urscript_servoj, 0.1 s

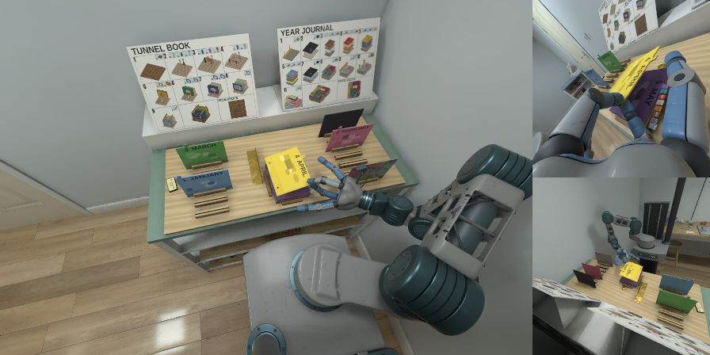R joints 113 -63 64 134 -78 9 63, 346 -65 110, 59 79 -15, 2 -20 -98, 0, tips 0 -7 156, 98 0 155, 0 8 156, -99 0 156. Torso joints 581. Base. Head -10 58. Camera 8 151 739, 52 -9 -85, -17 -99 0
servoj([1.9737, -1.1049, 1.1100, 2.3357, -1.3572, 0.1657, 1.0911])
rq_move(255)
set_thumb([0.000, -0.007, 0.156])
set_index([0.098, 0.000, 0.155])
set_middle([0.000, 0.008, 0.156])
set_ring([-0.099, 0.000, 0.156])
set_torso([0.581])
set_base([0.000, 0.000, 0.0000])
set_head([-0.1733, 1.0135])

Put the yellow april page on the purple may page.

servoj([1.9788, -1.1088, 1.1457, 2.3282, -1.3642, 0.1505, 1.0624])
set_thumb([0.000, 0.017, 0.138])
set_index([0.099, 0.000, 0.155])
set_middle([0.000, -0.029, 0.125])
